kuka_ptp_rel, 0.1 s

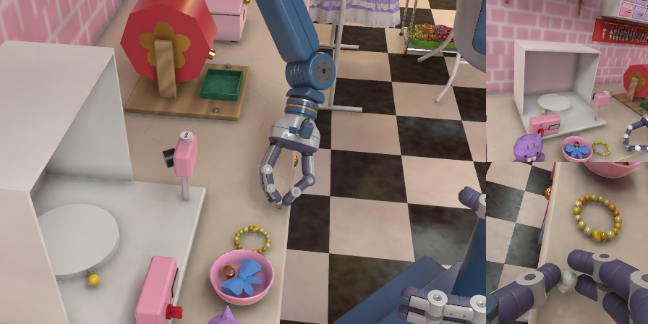R joints 113 41 132 -42 49 24, 431 -218 874, 60 40 -69, 75 -58 32, 7, tips 0 -14 145, 12 9 145, -12 13 147. L joints 137 36 100 67 -71 -49, 583 176 1183, 30 -95 -6, -95 -31 8, 126, tips 0 75 145, 12 -74 147, -12 -74 147. Torso joints 805. Camera 962 348 1592, -48 -61 -64, -79 61 1

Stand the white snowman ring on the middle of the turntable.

R: PTP_REL {A1 1.73, A2 2.34, A3 1.21, A4 0.67, A5 -1.64, A6 -2.39}
R: GRIP(0.0)
R: SET_middle({middle_x 0.0, middle_y -1.0, middle_z -0.2})
L: PTP_REL {A1 0.12, A2 0.05, A3 0.15, A4 -0.03, A5 0.10, A6 -0.05}
